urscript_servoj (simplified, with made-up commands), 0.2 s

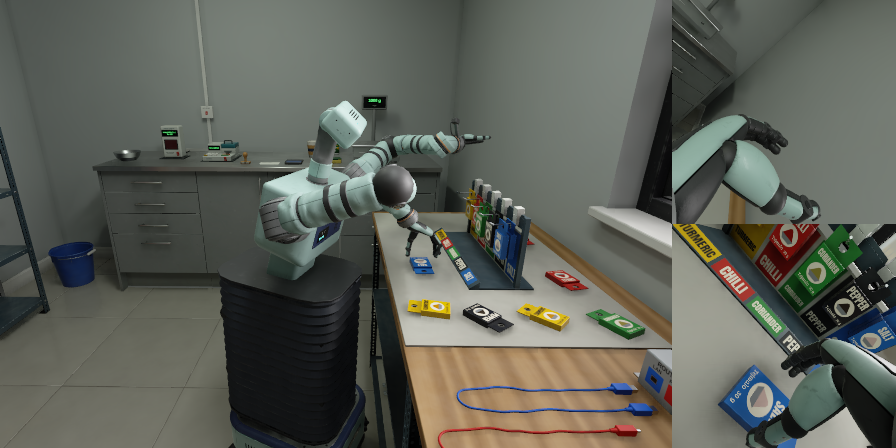R joints 127 29 -91 120 -139 82 -102, 401 101 50, 0 0 -100, 90 44 0, 71, tips 12 -3 104, 18 81 105, 3 81 105. L joints 147 111 -114 125 67 -126 -130, 501 520 359, 90 42 10, 39 -90 18, 66, tips 13 0 104, 18 -78 105, 4 -78 105. Torso joints 142. Base. Camera 650 -1030 538, -41 85 -33, 90 43 0
right: servoj([2.2160, 0.5149, -1.5867, 2.0933, -2.4244, 1.4374, -1.7817])
right: rq_move(30)
right: set_thumb([0.012, -0.003, 0.104])
right: set_index([0.018, 0.081, 0.105])
right: set_middle([0.003, 0.081, 0.105])
left: servoj([2.5726, 1.9305, -1.9881, 2.1731, 1.1754, -2.2044, -2.2636])
left: rq_move(47)
left: set_thumb([0.013, 0.000, 0.104])
left: set_index([0.018, -0.078, 0.105])
left: set_middle([0.004, -0.078, 0.105])
set_torso([0.142])
set_base([0.000, 0.000, 0.0000])

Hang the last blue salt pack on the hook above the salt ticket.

right: servoj([2.1946, 0.4967, -1.6114, 2.0966, -2.4648, 1.4325, -1.7520])
right: rq_move(42)
right: set_thumb([0.013, 0.000, 0.104])
right: set_index([0.018, 0.077, 0.105])
right: set_middle([0.003, 0.078, 0.105])
left: rq_move(46)
left: set_index([0.018, -0.077, 0.105])
set_base([0.000, 0.000, 0.0004])
